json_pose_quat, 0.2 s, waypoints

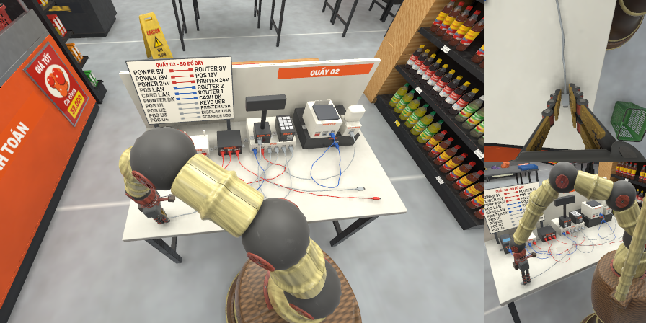R 487 368 823, 0 0 -100, -99 12 0, 17. Base. Camera 45 171 1733, 54 -22 -82, -36 -93 1
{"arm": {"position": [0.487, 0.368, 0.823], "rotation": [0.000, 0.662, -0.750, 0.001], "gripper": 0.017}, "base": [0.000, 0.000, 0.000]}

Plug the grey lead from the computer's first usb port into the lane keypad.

{"arm": {"position": [0.489, 0.366, 0.847], "rotation": [-0.001, 0.654, -0.757, 0.000], "gripper": 0.000}}
